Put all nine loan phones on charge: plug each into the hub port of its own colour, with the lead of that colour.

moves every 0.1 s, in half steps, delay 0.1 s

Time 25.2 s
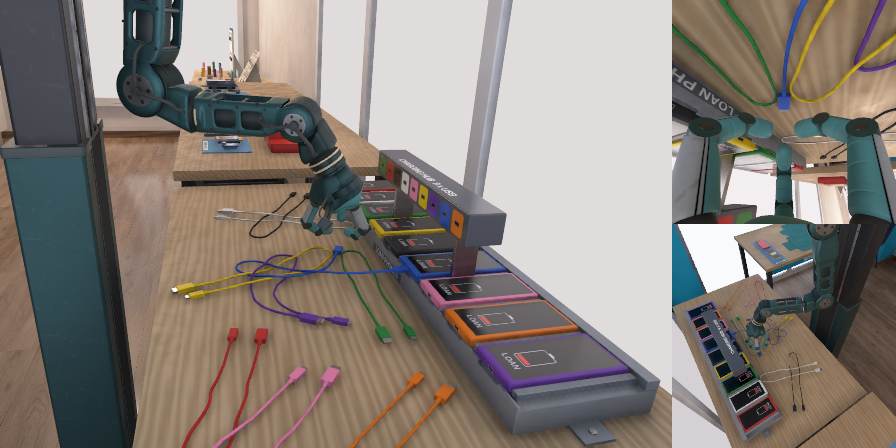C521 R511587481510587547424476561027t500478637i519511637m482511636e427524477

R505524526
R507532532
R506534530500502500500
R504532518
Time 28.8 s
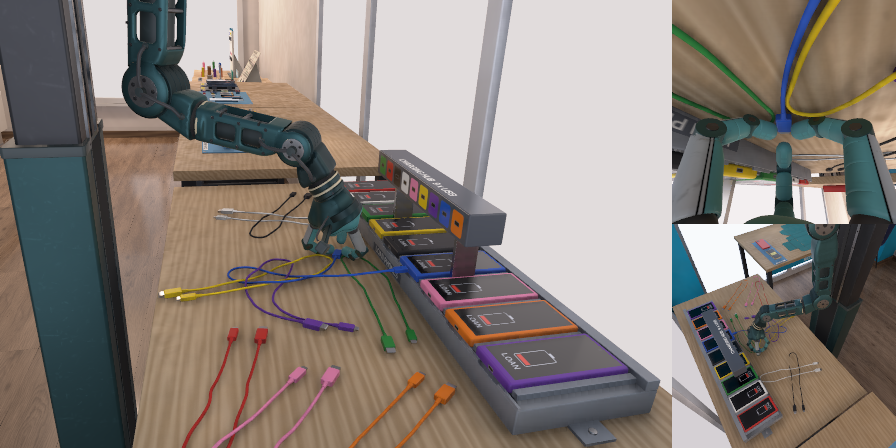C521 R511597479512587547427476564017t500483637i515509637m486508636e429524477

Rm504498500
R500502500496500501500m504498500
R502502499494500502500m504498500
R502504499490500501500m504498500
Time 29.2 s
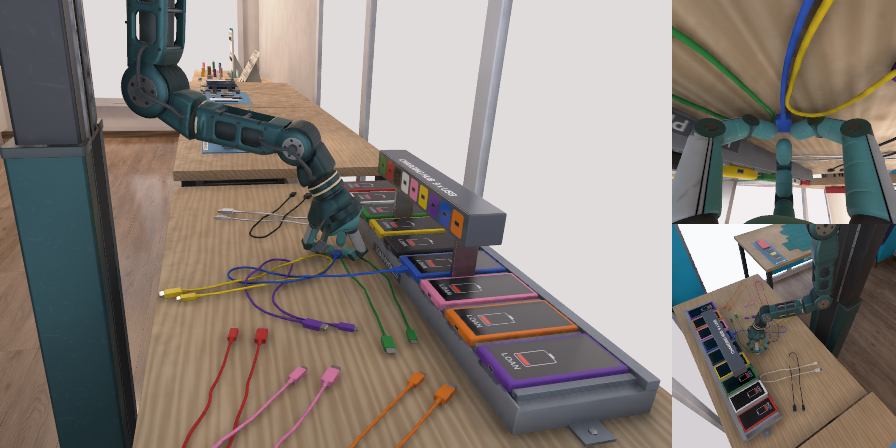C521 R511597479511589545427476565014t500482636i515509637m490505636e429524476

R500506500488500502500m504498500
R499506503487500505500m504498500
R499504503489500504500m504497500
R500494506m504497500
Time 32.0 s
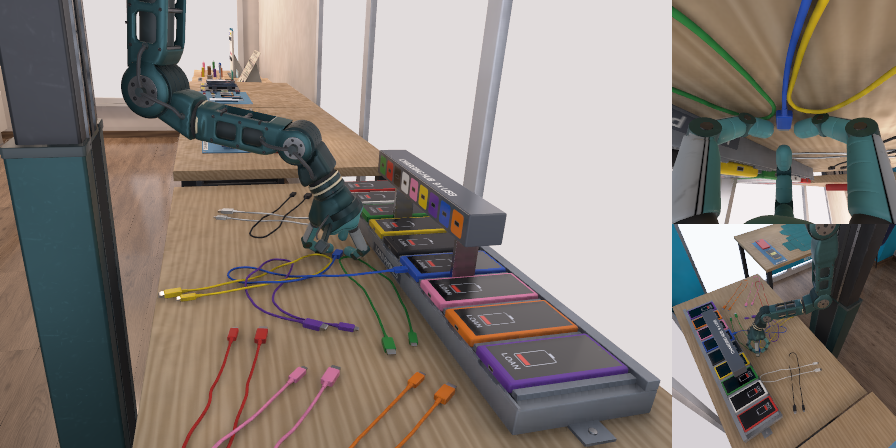C521 R511597479513587547428475565027t500478637i519511637m481511636e429524477

R497500484500514500500
R499500485500520500500
R500500489500520500500
R499500492500520500500
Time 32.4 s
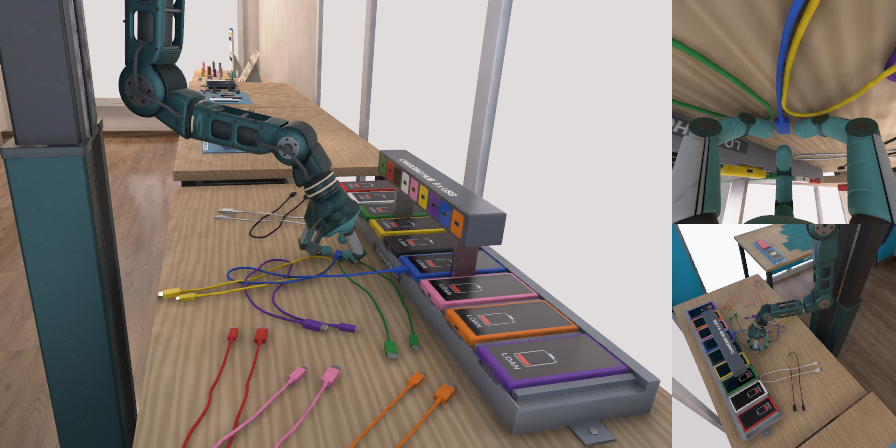C521 R511597476518587545437475573027t500478637i519511637m481511636e427524477

R499502492500526500500
R501502491500532500500
R499500492500532500500
R498500494498526501500t500499500
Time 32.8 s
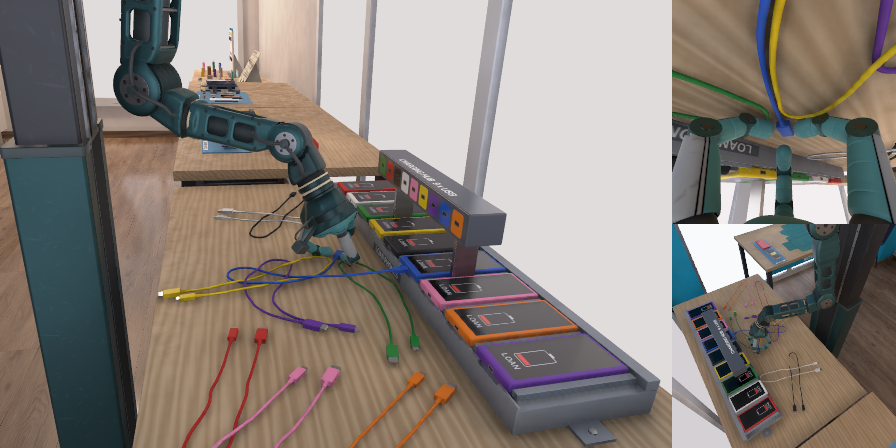C521 R511597474527587541453475585026t500479636i519511637m481511636e425523477

R499500496498514501500
R502500499500502500500t500499500
R501500504500486500500
R503500508500470500500
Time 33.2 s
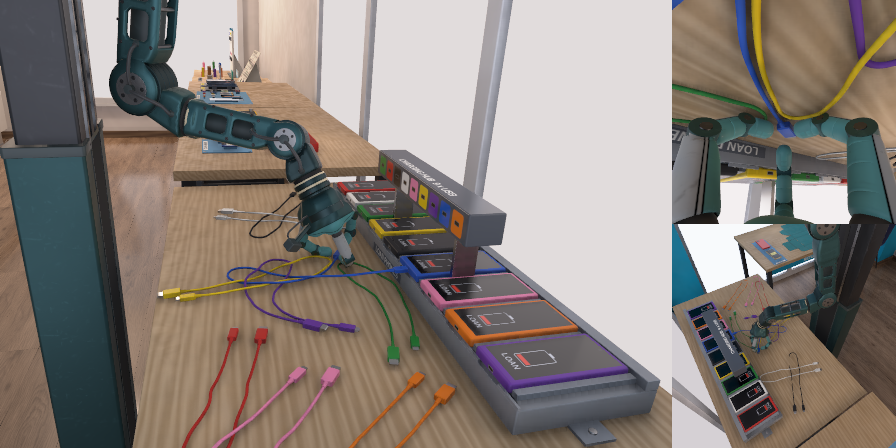C521 R511597474528588539455476586027t500478636i519511637m481511636e425523477

R501500508500462500500
R500500506500462500500
R498500505500464500500
R498500505502466499500
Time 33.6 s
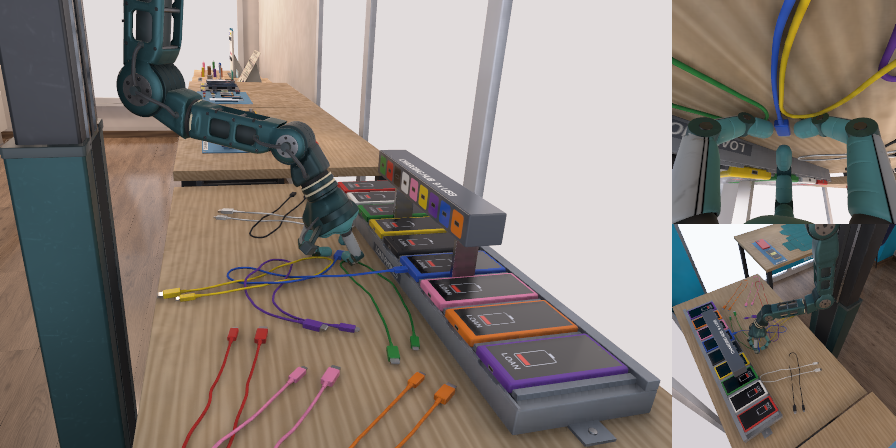C521 R511597476517588545434476571027t500478636i519511637m481511636e428524477

R499500503502478499500
R498500501500492500500
hold
Ri501500500
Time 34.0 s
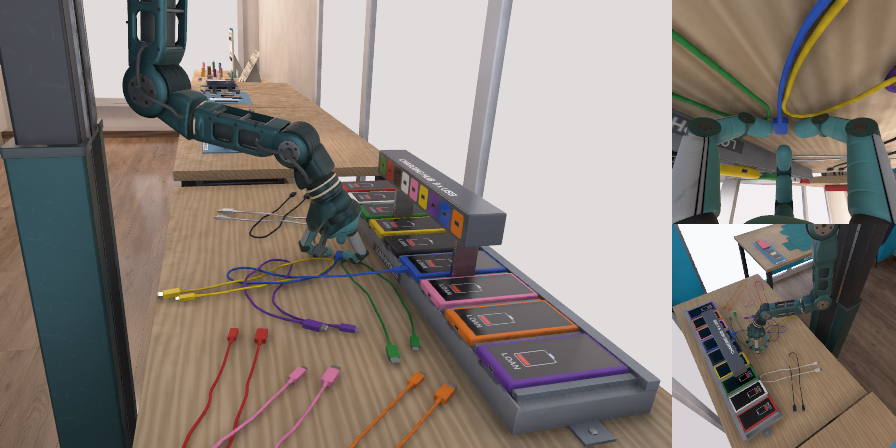C521 R510597476512587547427476564027t500478636i519511637m481511636e429524477

R500500500
hold
Rt500505500i496497500m504498500
R501500497
R503500497500498500500t500505500m504498500
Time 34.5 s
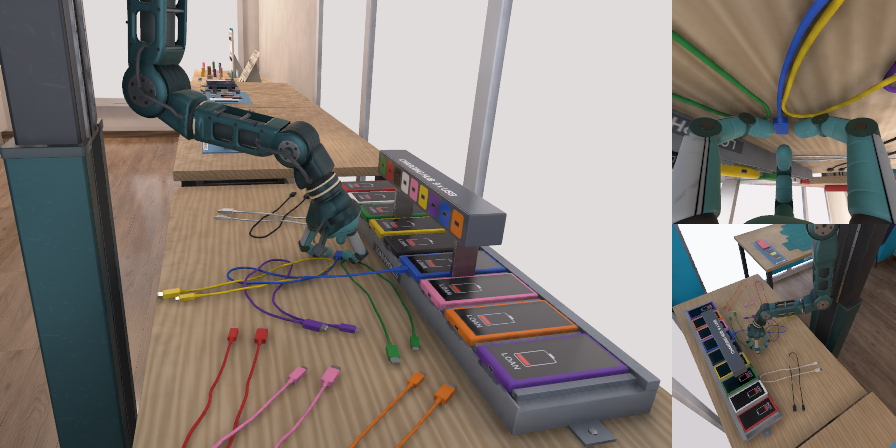C521 R511597476512587547427476564022t500481636i517510637m483510636e429524477

R503500497t500504500i495497500m504498500
R503502497500498500500t500501500i495497500m504498500
Rt500499500i499500499m504498500
Rm504498500
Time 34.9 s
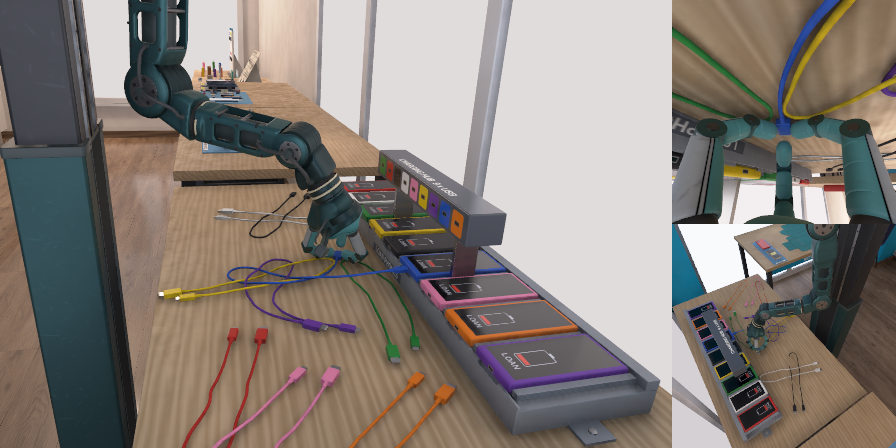C521 R511597475512587547427476563016t500482637i515508638m488507636e430524477

Rm504498500
R500500500498500501500m504498500
R500502500494500502500m504497500
R500504500492500503500m504497500
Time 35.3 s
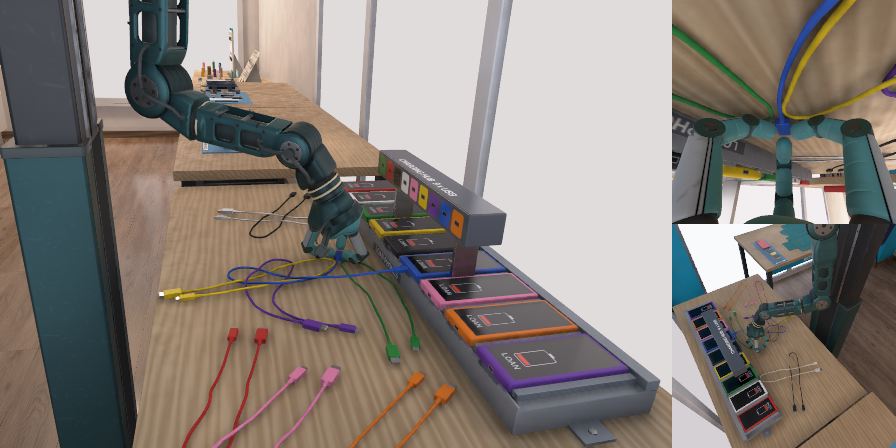C521 R511597475511588546427476564013t500482637i515509636m492505637e430524477

R501504502490500501500m504497500
R501506502488500502500m505497500
R500508500487500505500
R499506498491500503500
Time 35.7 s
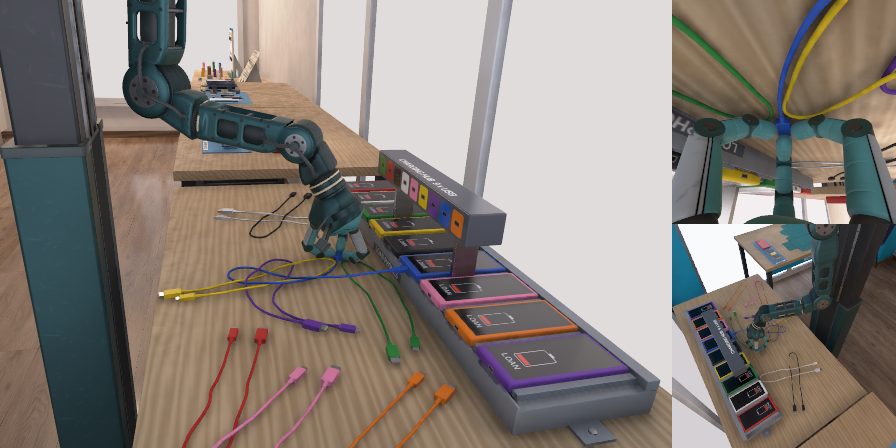C521 R511597475510592538427480566011t500482637i515509637m495503636e430524476

R499504498m504497500
R497500499t500503499i497498499m502499499
R497490499t500508496i491495495m506496495
R498482501t500512493i486492490m511494490
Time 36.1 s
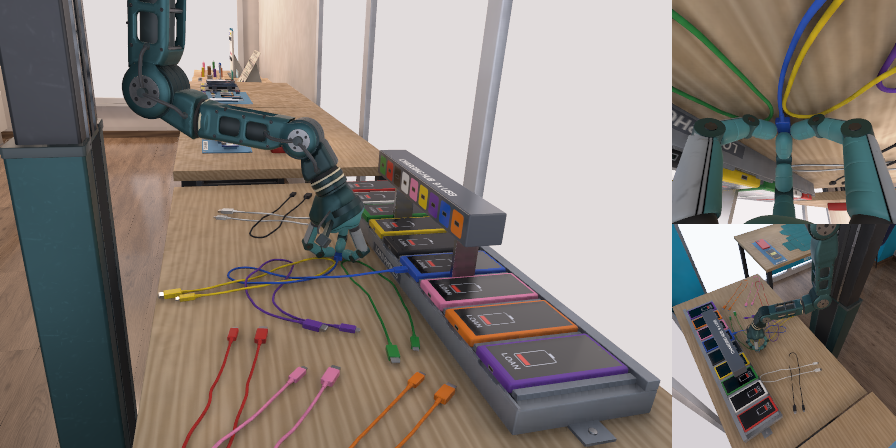C521 R511596475509593537427481566008t500482637i515509637m499501635e429524476

R500474500i485492489m510494490
R500476500t500508495i490494493m502499498
R500482500t500507496i492495494m496502504
R501490502
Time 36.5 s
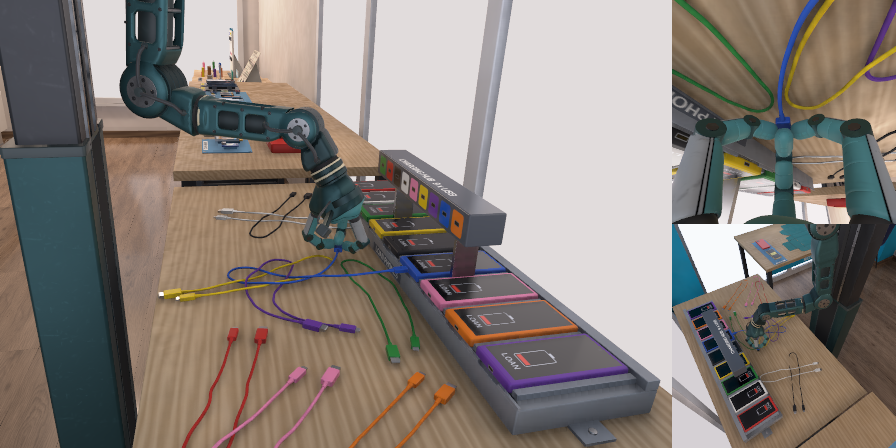C521 R511592475509593537427481566011t500483637i515509637m505497629e428524476

hold
Rm499500501
hold
hold
R500504513502504499500
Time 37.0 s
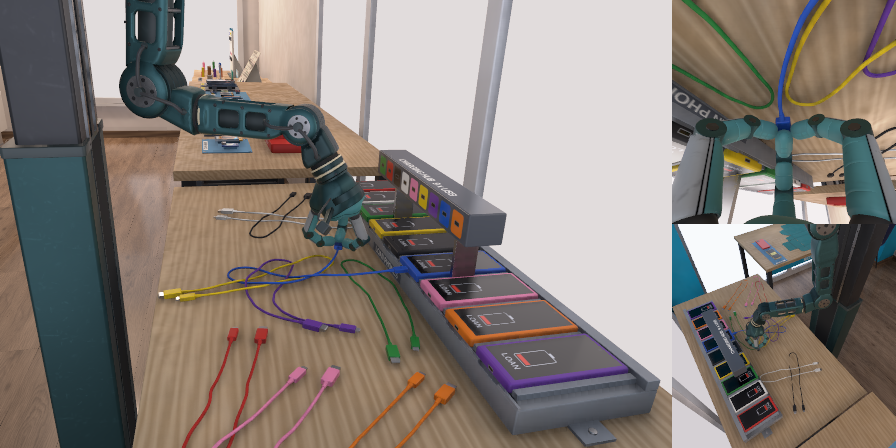C521 R511591475509593537427481566009t500483637i515509637m503498632e428524476

R503510527504508499500
R502516531504510499500
R502518525504508499500
R501518515
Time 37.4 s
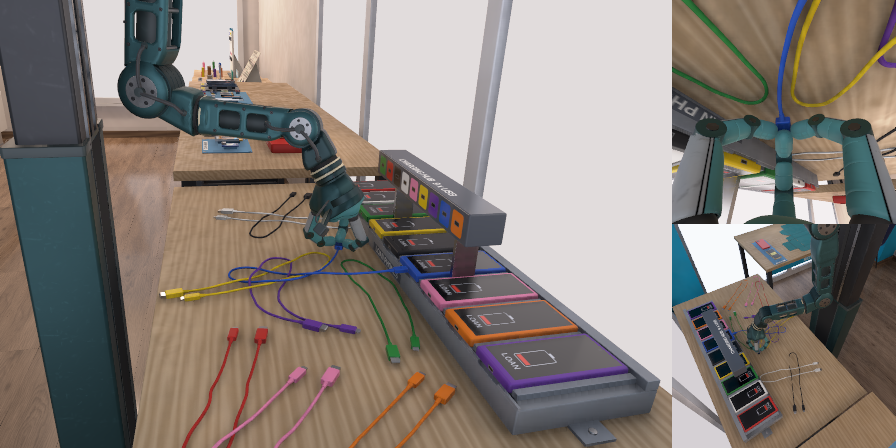C521 R511594481512592538431480570009t500483637i515509637m503498632e428524475

R499516504
R500510500
R500504500
hold
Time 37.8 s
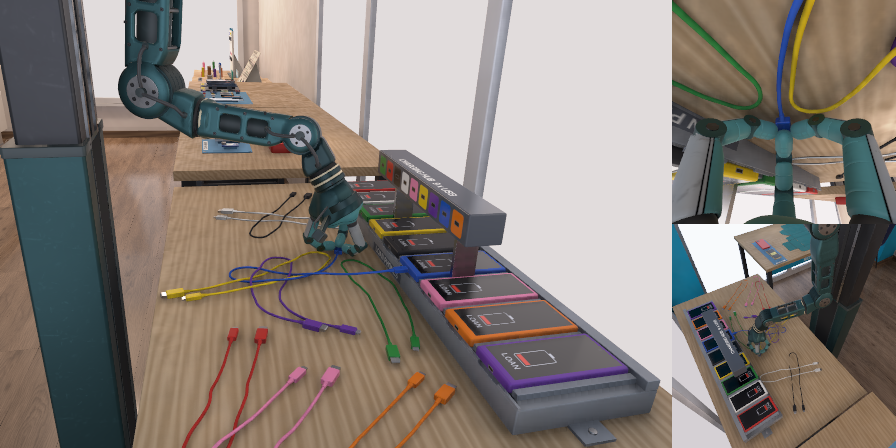C521 R512596481513591539431480570009t500483637i515509637m503498632e428524475

hold
Rt500503498i496497497
Rt500501500i499500500
Rt500499500i501501500m499501500
Rt500498500i502501500m498501500
Rt500497500i503502500m497502500
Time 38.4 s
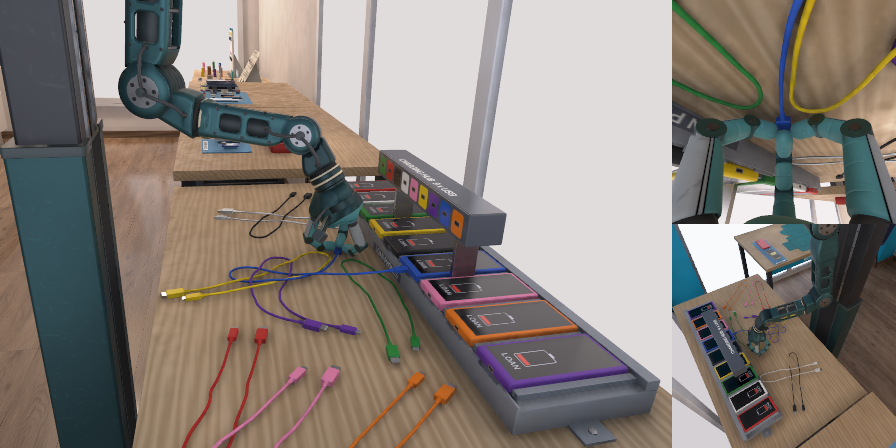C521 R512596481513591539431480570009t500482637i516509637m502499632e428524475

Rt500494500i506503500m489507503
Rt500494499i506503499m481511504
Rt500498499i503502499
Ri500500499m488507502
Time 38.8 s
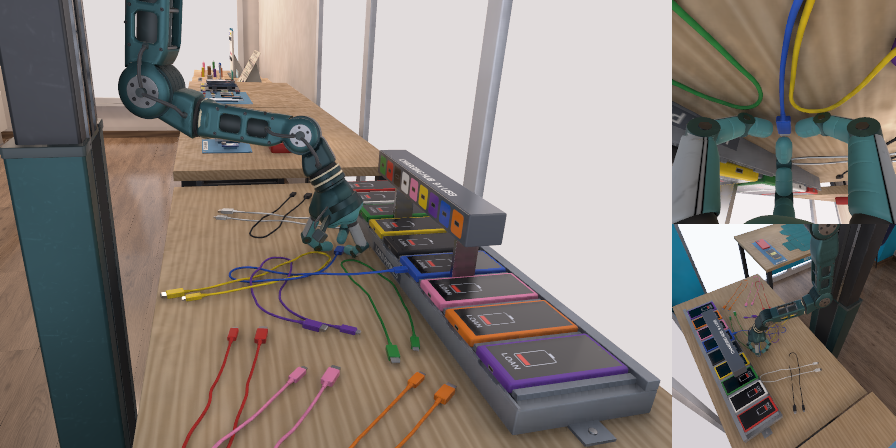C521 R512596481513591539431480570026t500476637i521512636m487508635e428524475

Ri498499500m494503502
hold
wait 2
R500498500
R499498498502498499500
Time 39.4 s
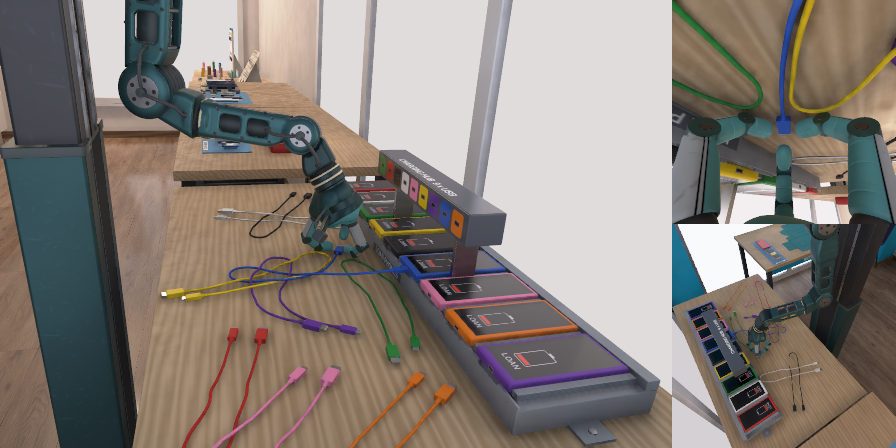C521 R512596481512591539431480570028t500478637i519511636m481511637e428524475

R497502497506490500500
R497504497510484499500
R498502494512482498500
R501502496509486497500
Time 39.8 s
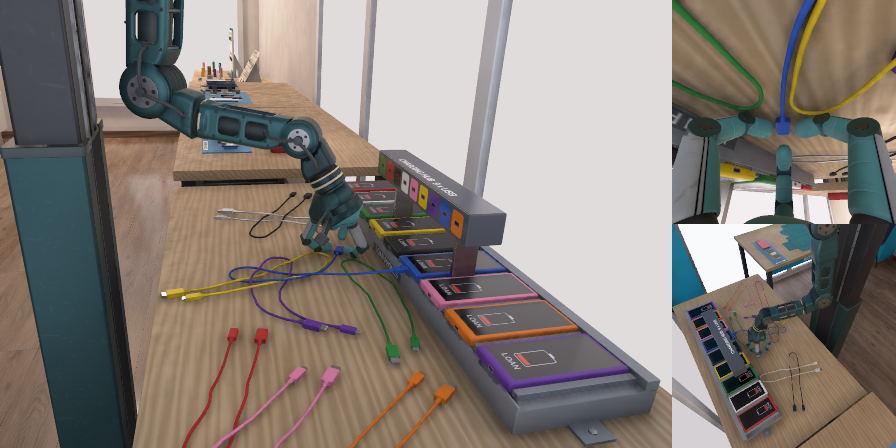C521 R511597481510589544426477563028t500478637i519511636m481511637e429524476

R501500497506492498500
hold
hold
hold
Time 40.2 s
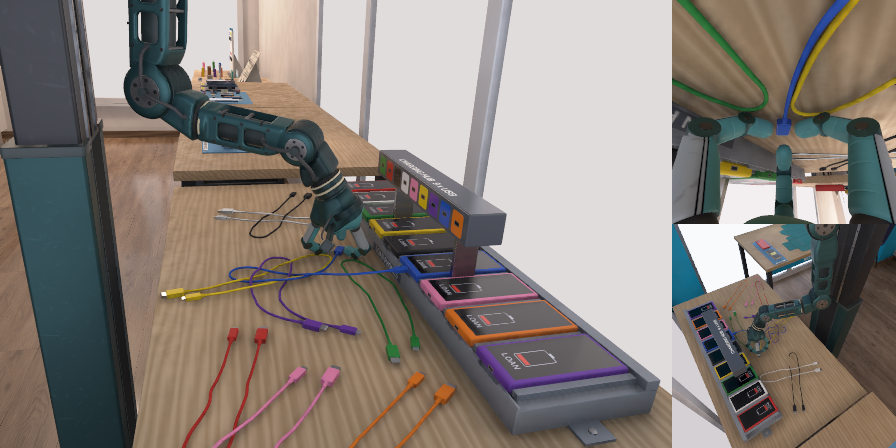C521 R511597481508587548423475558028t500478637i519511636m481511637e430524476

R500502500499508498500t500506500i496498500m504497500
R500504500499514498500
R500502500500512500500i496498500m505497500
Rt500504500i496498500m505497500
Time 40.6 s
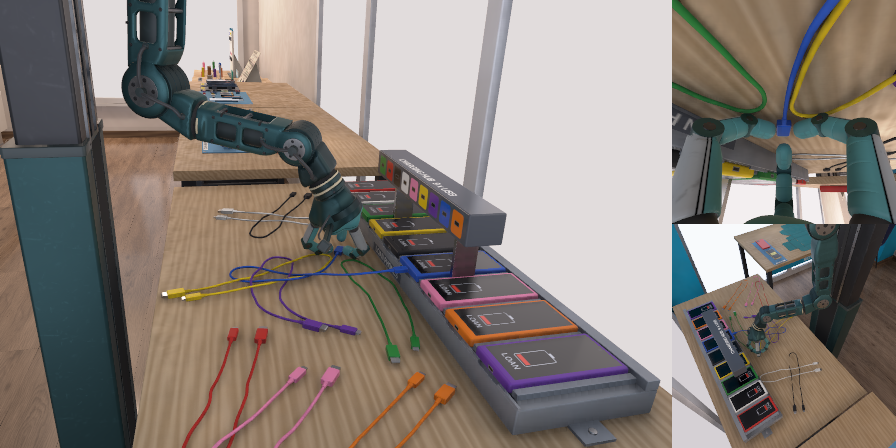C521 R511597480512587547426476563020t500483637i517510636m485509637e429524476

Rt500504500i496498500m505497500
Rt500499500i500500499m505497500
Ri500500499m505497500
Rm505497500
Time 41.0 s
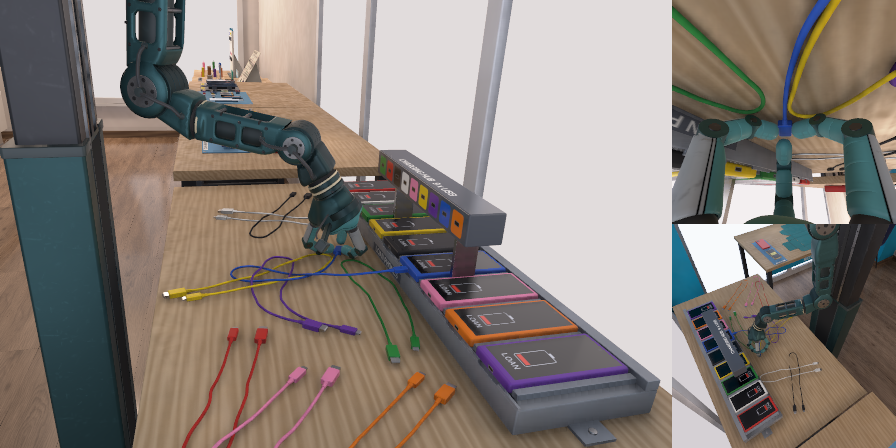C521 R511597480512588547427476564015t500484637i516509637m490506637e429524476

Rm505497500
Rm505497500
Rm505497500
Rm505497499
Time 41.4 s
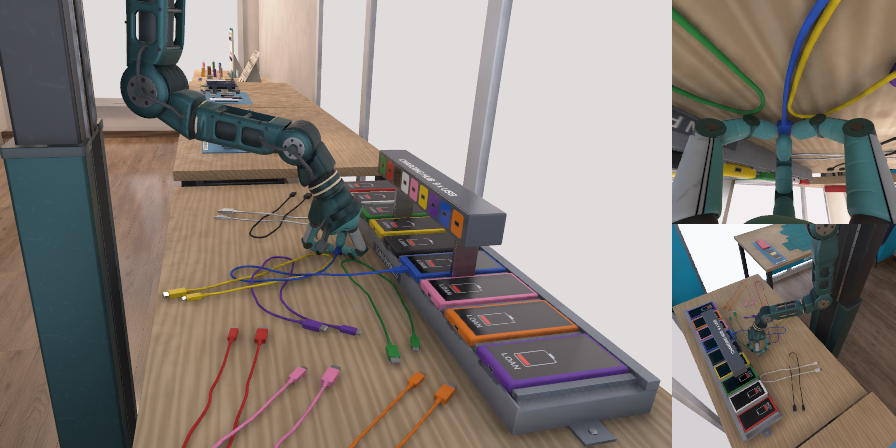C521 R511597480512587547427476564011t500482637i516509636m495503637e429524476

Rt500505498i495497497m505497496
Rt500509495i489494493m509495491
Rt500513492i484491488m513492486
R498504501496500501500m510494490
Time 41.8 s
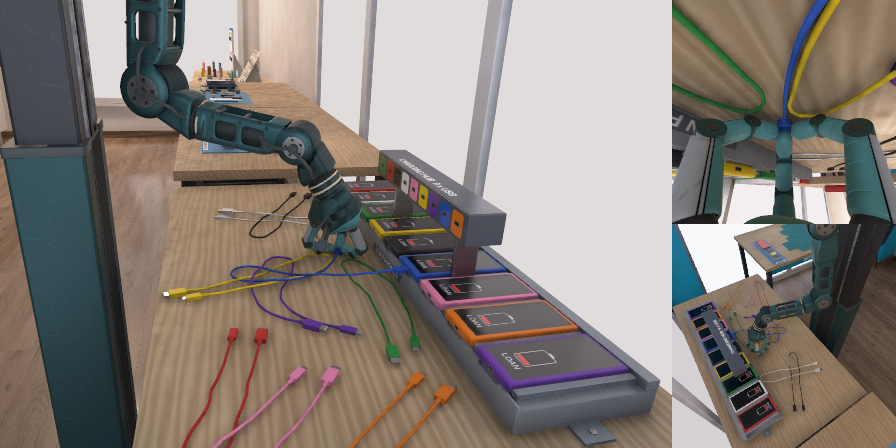C521 R511597481512587547427476564008t500484636i516509636m502499632e429524476

R498506501492500503500i483490488m506497495
R498508501491500503500t500513491m501499500
R498510501489500504500m500500502
R498510501487500505500
